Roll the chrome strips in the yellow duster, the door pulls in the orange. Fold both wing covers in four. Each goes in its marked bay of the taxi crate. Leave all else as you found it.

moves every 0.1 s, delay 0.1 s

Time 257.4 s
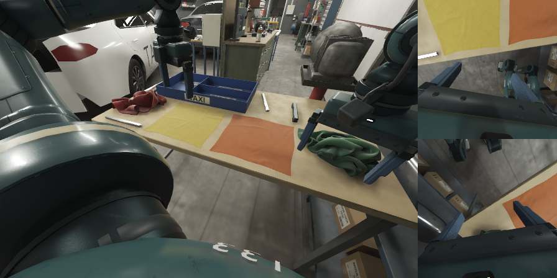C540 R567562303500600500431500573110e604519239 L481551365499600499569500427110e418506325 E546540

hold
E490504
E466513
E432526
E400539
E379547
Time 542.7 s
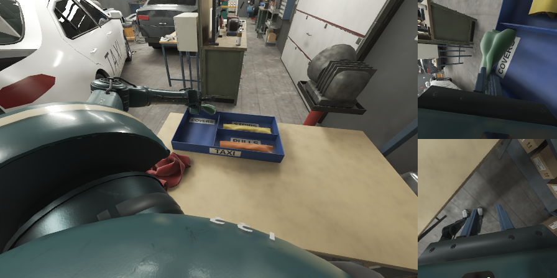C545 R624634245506600506576499435040e619552171 L493622435513567573489574434008e437555347 E545545

L497513481496500501500
L497513481496500501500
L497513480496500501500
L497513481496500501500
L497513481496500500500
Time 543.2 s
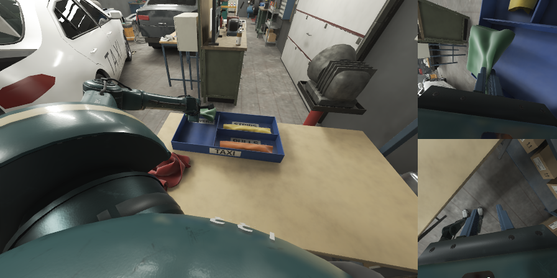C545 R624634245506600506576499435040e619552171 L491629424512572569488570429008e433555345 E545545

L497514481496500500500
L498514482496501501500
L498514482496500501500
L497513481496500500500
L497513481496500500500
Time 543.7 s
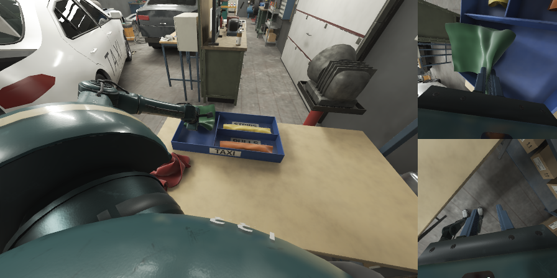C545 R624634245506600506576499435040e619552171 L490637414511576564487565425008e430555344 E545545

L497512484497500501500
L498511486497500501500
L498509489
L499506492498500500500
L500503496
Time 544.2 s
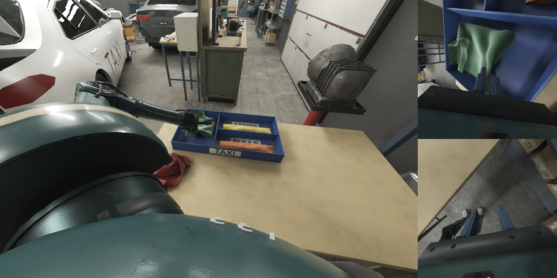C545 R624634245506600506576499435040e619552171 L488643406510580560486560422008e429556343 E545545

hold
hold
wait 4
L500496500
L500491501
L500485503499500500500
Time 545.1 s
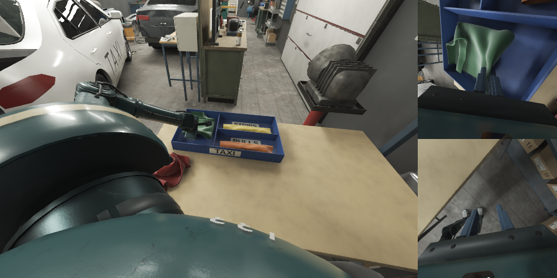C545 R624634245506600506576499435040e619552171 L488642405510580559486560421008e428555343 E545545

L501480504498500501500
L501475506497500501500
L501473507497500500500
L501473509497500500500
L501473510
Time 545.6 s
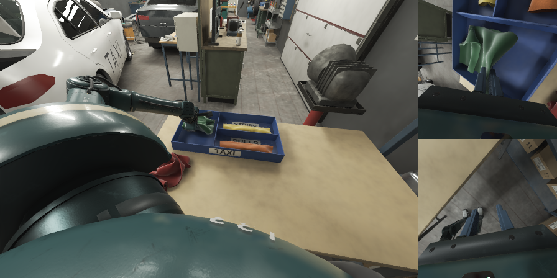C545 R624634245506600506576499435040e619552171 L488632408510582556486557419008e426551342 E545545

L502473512498500501500
L502474513498500501500
L503475515498500500500
L503476516498500500500
L503476516
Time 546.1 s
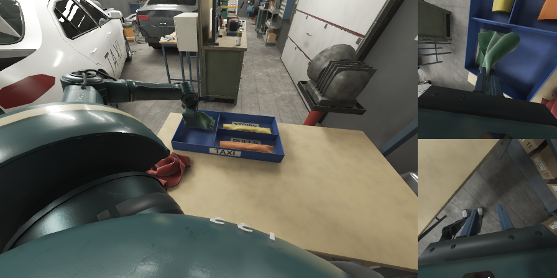C545 R624634245506600506576499435040e619552171 L490616416509584553485554417008e427549343 E545545

L502475515498500500500e507494505
L502475515
L503475516499500500500
L503477516498500500500
L503477517498500500500
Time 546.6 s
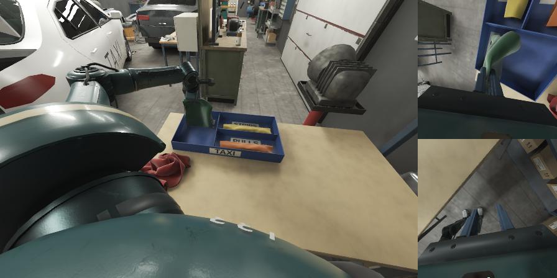C545 R624634245506600506576499435040e619552171 L491604423509585552485552416008e431547345 E545545

L503478519
L503479520499500501500
L503481522
L504483523
L504487522
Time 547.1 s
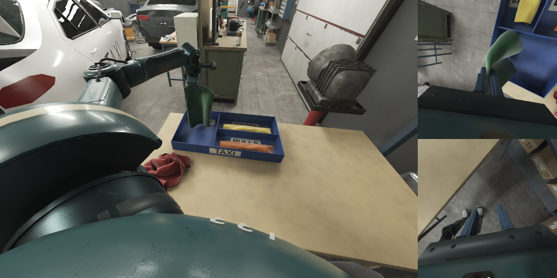C545 R624634245506600506576499435040e619552171 L493593434509587549484550415008e440546349 E545545

L504490519
L502493515
L501495510
L500497505
hold
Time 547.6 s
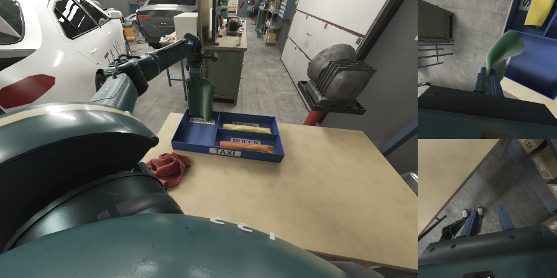C545 R624634245506600506576499435040e619552171 L495588444508586550485550415008e451545352 E545545

hold
L500500500499500499500
hold
hold
hold
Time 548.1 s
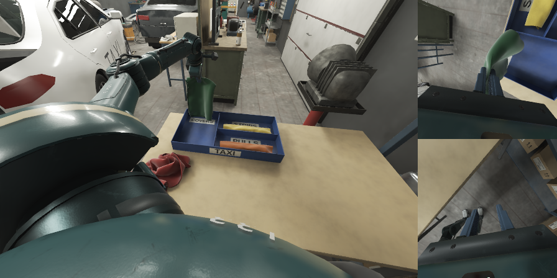C545 R624634245506600506576499435040e619552171 L495588444509586549485550415008e452545353 E545545

hold
hold
hold
hold
hold
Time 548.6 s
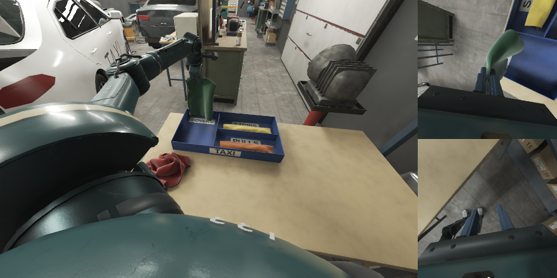C545 R624634245506600506576499435040e619552171 L495588444509586549485550415008e451545353 E545545

L500497502502500500500
L501494505506500500500
L501490508509500499500
L502488511512500498500
L502487516515499497500
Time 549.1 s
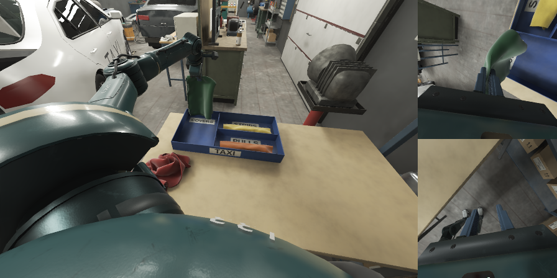C545 R624634245506600506576499435040e619552171 L495585446510583556485556419008e450545352 E545545

L502489519517499498500
L503493521515500498500
L504496523513500498500
L504499524512500498500
L504502523512500498500
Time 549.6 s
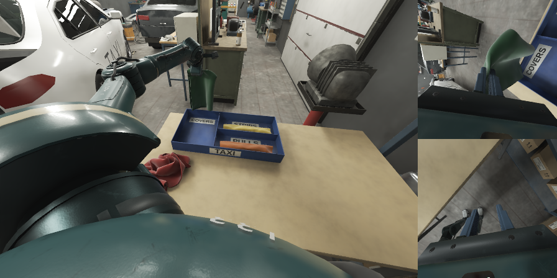C545 R624634245506600506576499435040e619552171 L497581456513565575489576436008e449547352 E545545

L503505522511500498500
L502508520510500499500
L502514514507500499500
L501519506
L500521500
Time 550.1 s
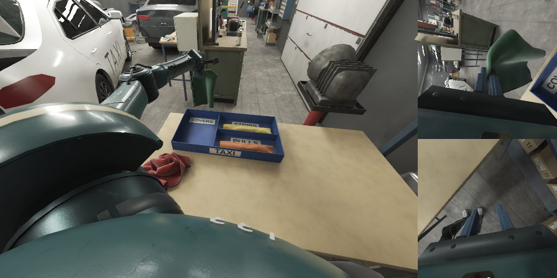C545 R624634245506600506576499435040e619552171 L499585467515551585491586450008e457551353 E545545

L498519495
L498515488499500501500e485501498
L497509482497500501500
L496506478497500501500
L496505477497500500500
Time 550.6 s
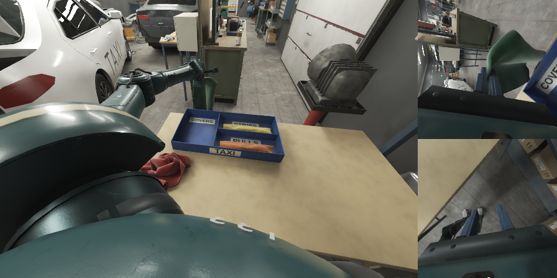C545 R624634245506600506576499435040e619552171 L498594462514552584491585449008e453553352 E545545

L497505478497500500500
L497505479496500500500
L496505478496500501500
L496505478497500501500
L497506478497500501500
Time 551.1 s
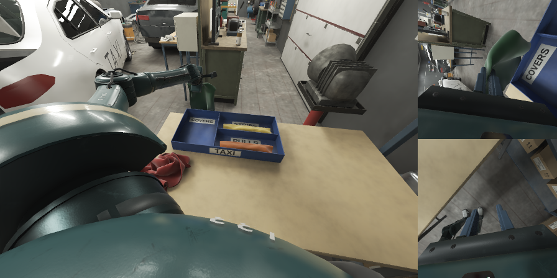C545 R624634245506600506576499435040e619552171 L496596450514558581490582443008e441551349 E545545

L497508479496500500500
L497510480496500500500
L497512481497500501500
L497514481498500501500
L497514483498500500500
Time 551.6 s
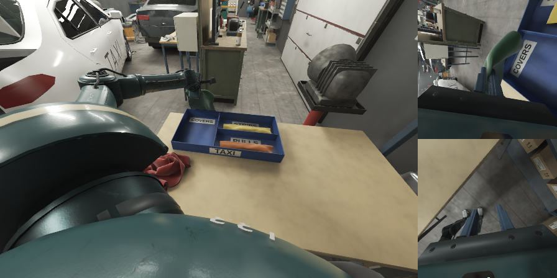C545 R624634245506600506576499435040e619552171 L494601439513562577489578439007e433550346 E545545

L498515483497500500500
L498516484
L498516484498500501500
L497516484497500501500
L497516483
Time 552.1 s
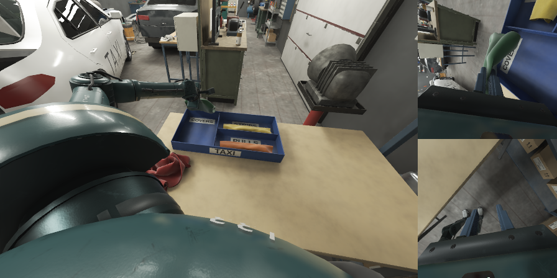C545 R624634245506600506576499435040e619552171 L492610429513565575488576436007e429551344 E545545

L497517483498500500500
L498516484497500500500
L498515484
L498514485498500501500
L498513487498500501500
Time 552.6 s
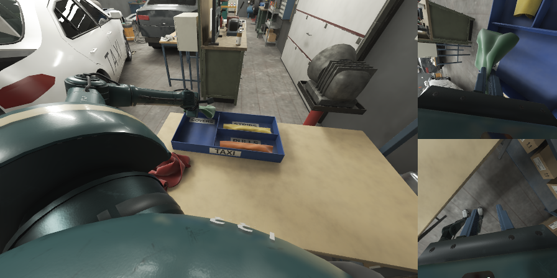C545 R624634245506600506576499435040e619552171 L491618421512568572489573433007e427551342 E545545

L499509490
L499506493499500500500
L499503497
hold
L500500500
